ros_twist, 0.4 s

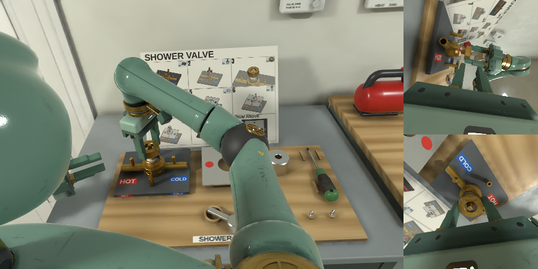R 556 -24 111, 1 -2 -100, -90 44 -2, 53. L 502 98 115, 43 -90 0, 0 0 100, 26. Base. Camera -15 -179 599, 78 2 -62, -1 -100 -5

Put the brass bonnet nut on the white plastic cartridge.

right_twist: {linear: {x: 0.000, y: 0.000, z: -0.011}, angular: {x: 0.00, y: 0.00, z: 0.00}}
right_gripper: {position: 0.043}
left_twist: {linear: {x: 0.000, y: 0.000, z: 0.000}, angular: {x: 0.00, y: 0.00, z: 0.00}}
left_gripper: {position: 0.026}
cmd_vel: {linear: {x: 0.000, y: 0.000}, angular: {z: 0.000}}
